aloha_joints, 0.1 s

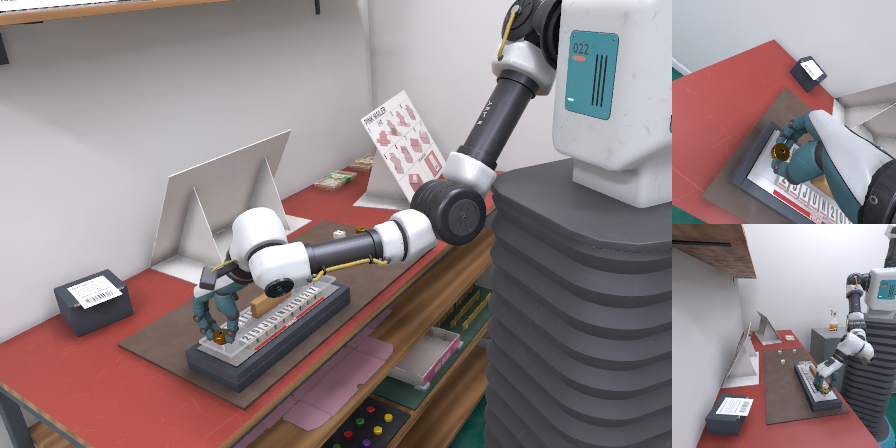R joints 32 -8 60 -37 -71 59, 593 -236 87, 0 1 -100, 64 -77 -1, 22, tips 16 29 124, 24 66 125, 6 66 125, -10 43 56, -22 42 51. Torso joints 444. Base. Camera 641 618 637, -28 -87 -40, -94 33 -7
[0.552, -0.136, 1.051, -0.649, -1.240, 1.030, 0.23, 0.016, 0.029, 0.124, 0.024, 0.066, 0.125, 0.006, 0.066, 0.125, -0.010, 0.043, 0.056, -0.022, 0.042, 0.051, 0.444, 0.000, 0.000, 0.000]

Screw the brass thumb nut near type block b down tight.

[0.678, -0.160, 0.814, -0.764, -1.387, 1.448, 0.08, 0.016, 0.032, 0.124, 0.024, 0.065, 0.125, 0.006, 0.065, 0.125, -0.010, 0.044, 0.056, -0.022, 0.042, 0.051, 0.444, 0.000, 0.000, 0.000]
